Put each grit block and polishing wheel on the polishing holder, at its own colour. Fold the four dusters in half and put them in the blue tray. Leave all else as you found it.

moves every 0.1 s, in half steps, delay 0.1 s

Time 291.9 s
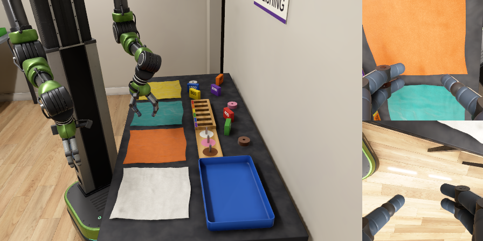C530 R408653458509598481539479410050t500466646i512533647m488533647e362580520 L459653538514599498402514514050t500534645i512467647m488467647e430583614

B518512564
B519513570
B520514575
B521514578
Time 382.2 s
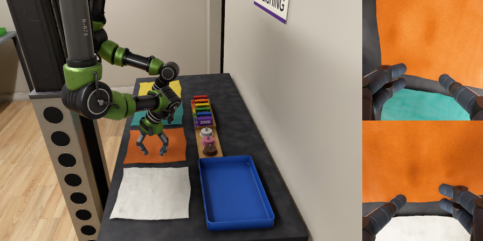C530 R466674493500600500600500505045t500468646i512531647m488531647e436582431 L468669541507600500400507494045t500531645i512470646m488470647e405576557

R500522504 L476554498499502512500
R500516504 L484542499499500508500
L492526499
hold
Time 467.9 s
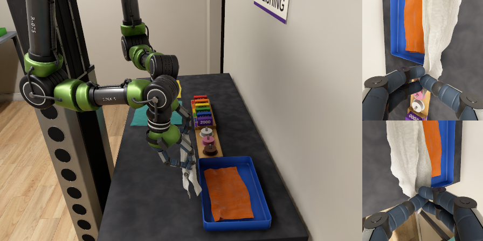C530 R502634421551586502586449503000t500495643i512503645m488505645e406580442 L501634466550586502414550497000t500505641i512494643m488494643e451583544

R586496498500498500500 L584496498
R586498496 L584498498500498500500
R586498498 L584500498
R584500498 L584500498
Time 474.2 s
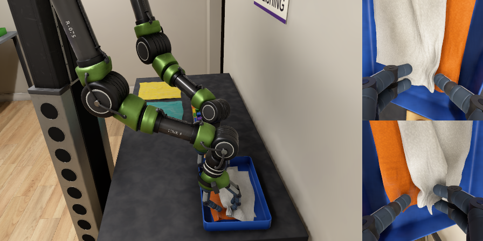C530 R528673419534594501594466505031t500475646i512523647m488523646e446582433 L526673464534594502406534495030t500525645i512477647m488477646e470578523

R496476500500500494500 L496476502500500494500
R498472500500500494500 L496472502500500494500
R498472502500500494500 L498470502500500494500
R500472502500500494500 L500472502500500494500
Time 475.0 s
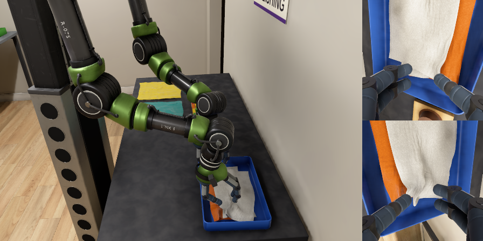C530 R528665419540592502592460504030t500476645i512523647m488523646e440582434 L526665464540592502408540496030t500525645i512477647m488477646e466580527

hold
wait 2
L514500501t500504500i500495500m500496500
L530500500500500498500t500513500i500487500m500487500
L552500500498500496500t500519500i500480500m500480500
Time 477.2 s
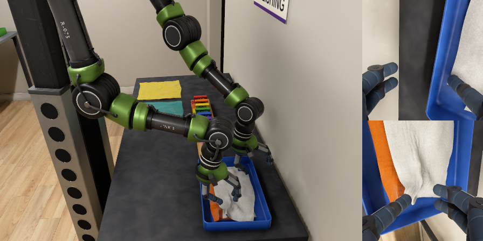C530 R528665418540591502591460504030t500476645i512523647m488523646e440582434 L561673464547588502412547496069t500544645i512458647m488458647e498561507

hold
hold
hold
hold
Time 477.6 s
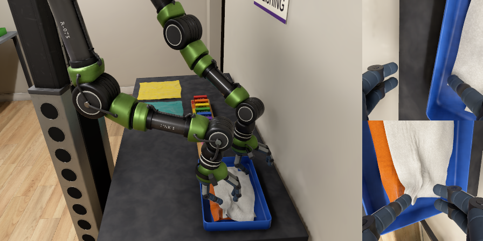C530 R528665418540591502591460504030t500476645i512523647m488523646e440582434 L561673464547588502412547496069t500544645i512458647m488458647e498561506

hold
L496496506
hold
hold
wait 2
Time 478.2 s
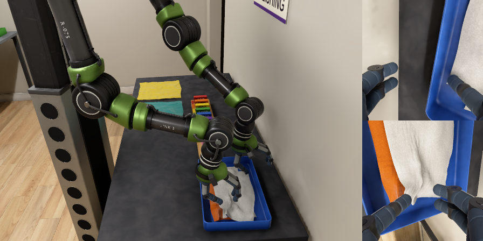C530 R528665418540591502591460504030t500476645i512523647m488523646e440582434 L561673464547588502412547496069t500544645i512458647m488458647e497562507

hold
L498500502
L498502502
L498504502
L498506502
hold
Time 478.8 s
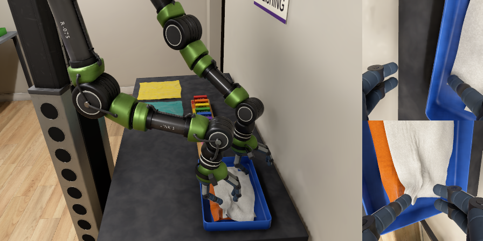C530 R528665418540591502591460504030t500476645i512523647m488523646e440582434 L561673464547588502412547496069t500544645i512458647m488458647e500559505

L496502502
hold
L496500504t500502501
L495498508t500503501
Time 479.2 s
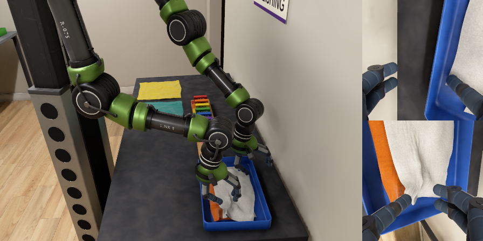C530 R528665418540591502591460504030t500476645i512523647m488523646e440582434 L561674464547588502412547496067t500542645i512458647m488458647e502556503

L495498510
L491498513t500504500
L489500517
L487500519t500504500
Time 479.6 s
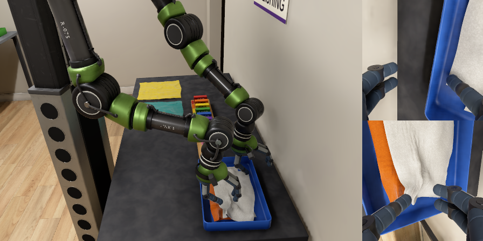C530 R528665418540591502591460504030t500476645i512523647m488523646e440582434 L561673465547588502412547496068t500543646i512458647m488458647e498561506

L487500519
L485500519
L484500521t500503500
L482500521
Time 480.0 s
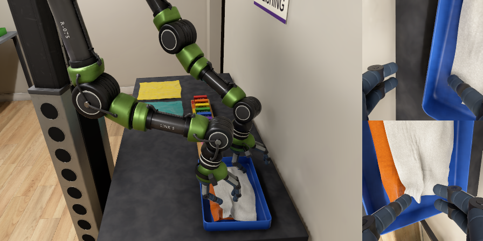C530 R528665418540591502591460504030t500476645i512523647m488523646e440582434 L559673467547588502412547496069t500544646i512458647m488458647e492567512

L482502521
L483502519
L483500517
L483500515
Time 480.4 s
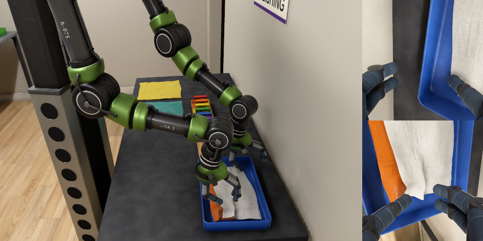C530 R528665418540591502591460504030t500476645i512523647m488523646e440582434 L557673470547588502412547495069t500544646i512458647m488458647e488571516

L487502511
L489502509
hold
hold
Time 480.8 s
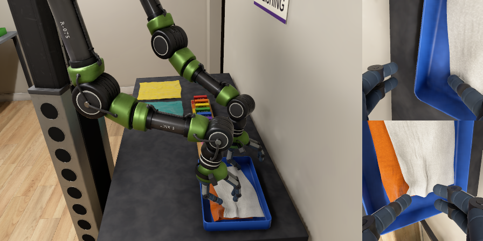C530 R528665418540591502591460504030t500476645i512523647m488523646e440582434 L555673472547588502412547495070t500544646i512458647m488458647e486572517

hold
R498488502t500496500i500505500m500504500 L494482504t500501500i500501500m500501500
R494478504t500487500i500513500m500513500 L490460503t500499500
R485466509t500482500i500519500m500518500 L473436508500502500500
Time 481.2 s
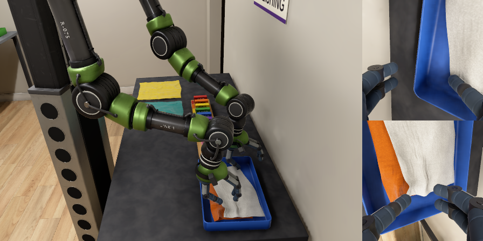C530 R528664418541591502591459504038t500472646i512527647m488527646e439583434 L555671472547588502412547496070t500545646i512458647m488458647e484574519

R475462516t500485500i500515500 L455422515500500502500
R466466528500500502500 L434426529500500504500
R459472537500500504500 L421438540500500506500
R452482551500500506500 L414456552499500508500
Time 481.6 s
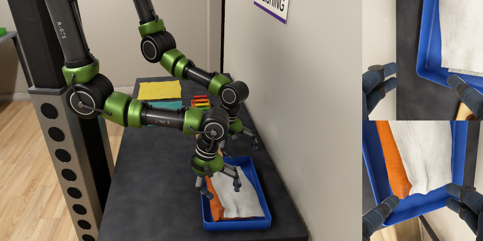C530 R523658422540592501592460504066t500458646i512541647m488541646e434583436 L546659475545589502411545496068t500544646i512458647m488458647e471579528

R449486560500500506500 L411470560499500508500
R447492568500500506500 L411482566499500508500
R447494570500500506500 L411488570499502508500
R445496572502500506500 L413492572501502508500
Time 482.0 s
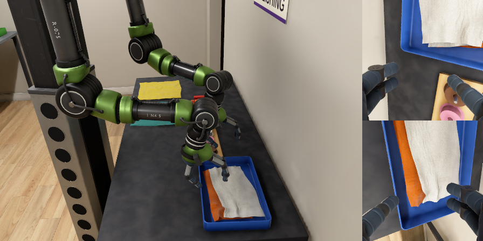C530 R515656432536593501593464504067t500457645i512541647m488541646e426583436 L531656486541591501409541496068t500544646i512458647m488458647e458583539

R444498574502500506500 L413494572501502508500
R444498574502500506500 L415496572501500508500
R444500574499500508500 L415498572499500510500
R442500576499502508500 L415500572499500510500
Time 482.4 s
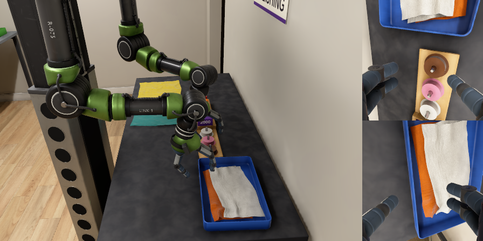C530 R506656445533594501594467504067t500457645i512541647m488541646e420583435 L517655498536593501407536497068t500544646i512458647m488458647e445583549

R442502576501502508500 L415502572499500510500
R440504576501502508500 L415504572499500510500
R438506576501500508500 L415506572499502510500
R438506576501500508500 L415508570501502510500
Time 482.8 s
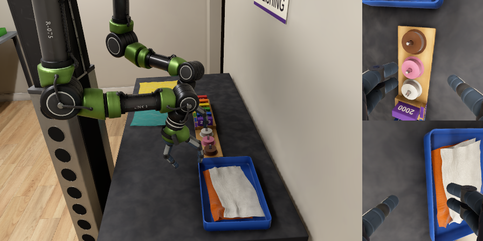C530 R496657458529596500596471503067t500457645i512541647m488541646e417582432 L503655510531595500405531497068t500544646i512458647m488458647e432580557

R438508576501500510500 L413512568501502510500
R436512576501500510500 L413514568501500512500
R432516575501500512500 L413518568499500512500
R430520575501502512500 L415524566499500514500
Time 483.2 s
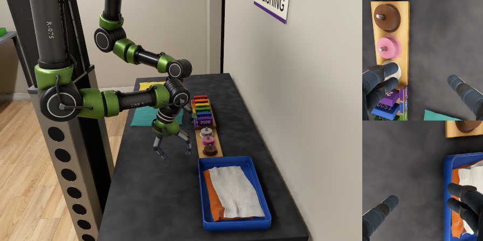C530 R486659470523597500597477503067t500457645i512542647m488541646e417582429 L489658521525597500403525498068t500544646i512458647m488458647e420576562

R428524575501502514500 L415528564501502514500
R427528573501502514500 L415532560501502516500
R427532573501502514500 L418534558501502516500
R433530565501500514500 L424534553501502514500
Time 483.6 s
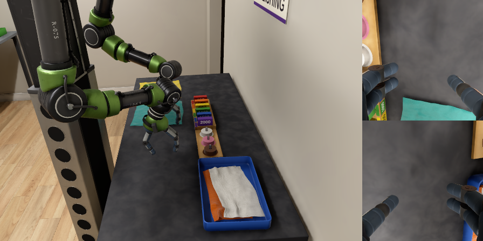C530 R474663483516599499599484502067t500457645i512542647m488541646e420582428 L475663532516599500401516498068t500544646i512458647m488458647e409572561

R442526558501500512500 L432530547501502512500
R453520545501500510500 L447524536501500510500
R465516534501502508500 L460518527499500508500
R478510520 L477512516
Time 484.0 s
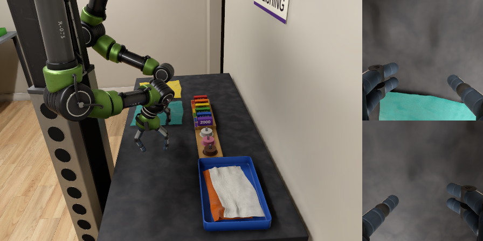C530 R465667491510599499599490502067t500457645i512542647m488541646e424583430 L465667539510599500401510499068t500544646i512458647m488458647e403569555

hold
hold
hold
hold
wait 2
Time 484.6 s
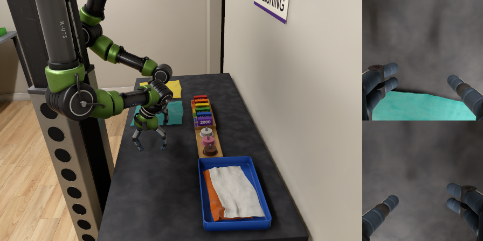C530 R464668493509600500600491501067t500457645i512542647m488541646e424583430 L463668540509600500400509499068t500544646i512458647m488458647e402569553

L502500496
hold
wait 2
L500500500
B499504500
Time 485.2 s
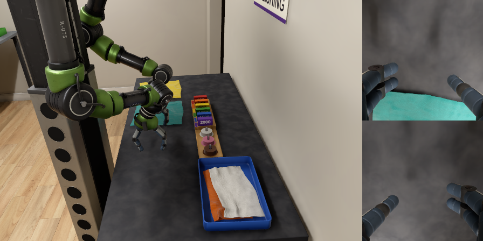C530 R464668493509600500600491501067t500457645i512542647m488541646e424583430 L464668539509600500400509499068t500544646i512458647m488458647e402569554

B497513500
B494524500
B492535500
B490544500
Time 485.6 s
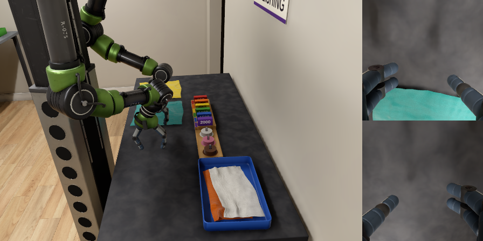C530 R464668498509600500600491501067t500457645i512542647m488541646e424583440 L464668545509600500400509499068t500544646i512458647m488458647e402569563

B488552500
B486557499
B486560499
B486561500
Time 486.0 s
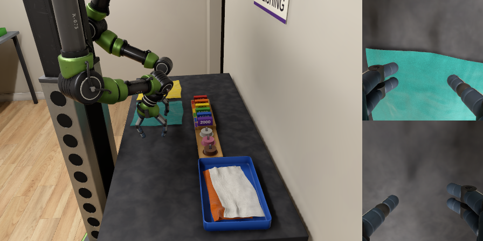C530 R463668520509600500600491501067t500457645i512542647m488541646e424583457 L463668566509600500400509499068t500544646i512458647m488458647e402569580

L500500498 B486561500
B486559500
B487554500
B489547500
